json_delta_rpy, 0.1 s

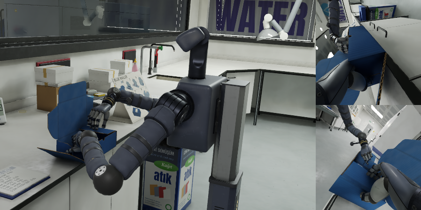R 541 -69 87, -1 37 -93, -2 93 37, 55, tips 15 12 124, 21 81 125, 4 83 125, -12 81 122, -27 84 109. L 549 159 43, 85 2 -53, -4 100 -3, 0, tips 16 -39 124, 17 -50 125, 6 -45 63, -10 -43 56, -22 -42 51. Base. Camera -349 1374 622, 37 -90 -23, -92 -39 6

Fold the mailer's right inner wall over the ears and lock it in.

{"right": {"position": {"x": 0.7, "y": 0.8, "z": -6.9}, "rotation": {"roll": -1.6, "pitch": 0.0, "yaw": 0.4}, "grip": 0.51, "thumb": {"thumb_x": 0.2, "thumb_y": 3.7, "thumb_z": 0.0}, "index": {"index_x": -0.5, "index_y": -1.9, "index_z": 0.0}, "ring": {"ring_x": 0.0, "ring_y": -2.4, "ring_z": 0.0}, "little": {"little_x": 0.0, "little_y": -2.5, "little_z": 0.0}}, "left": {"grip": 0.01}}
